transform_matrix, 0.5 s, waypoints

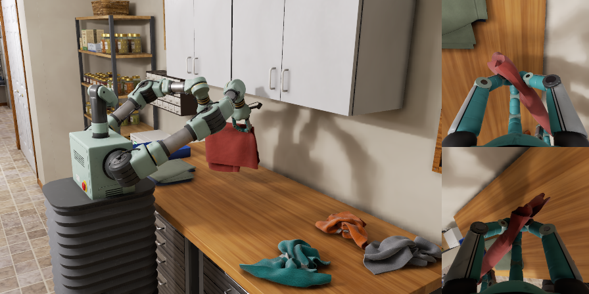R 692 -66 304, 45 25 -86, -75 -42 -51, 3, tips 0 -13 145, 5 6 142, -5 6 142. L 605 92 303, 44 25 -86, 75 42 51, 3, tips 0 13 144, 4 -6 141, -7 -5 142. Base. Camera -453 -1593 765, 53 80 -28, 84 -55 1
right matrix: 0.486 -0.750 0.448 0.692 -0.874 -0.418 0.248 -0.066 0.001 -0.513 -0.859 0.304; gripper: 0.003; thumb: 0.000 -0.013 0.145; index: 0.005 0.006 0.142; middle: -0.005 0.006 0.142
left matrix: -0.487 0.752 0.445 0.605 0.874 0.417 0.250 0.092 0.002 0.510 -0.860 0.303; gripper: 0.003; thumb: 0.000 0.013 0.144; index: 0.004 -0.006 0.141; middle: -0.007 -0.005 0.142
base: 0.000 0.000 0.000

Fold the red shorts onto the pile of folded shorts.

right matrix: 0.164 -0.823 0.544 0.691 -0.987 -0.138 0.088 -0.081 0.002 -0.551 -0.834 0.305; gripper: 0.007; thumb: 0.000 0.008 0.133; index: -0.011 -0.007 0.128; middle: 0.011 -0.007 0.128
left matrix: -0.159 0.821 0.549 0.663 0.987 0.136 0.084 0.094 -0.005 0.555 -0.832 0.304; gripper: 0.005; thumb: 0.000 -0.006 0.133; index: -0.011 0.006 0.129; middle: 0.011 0.007 0.128
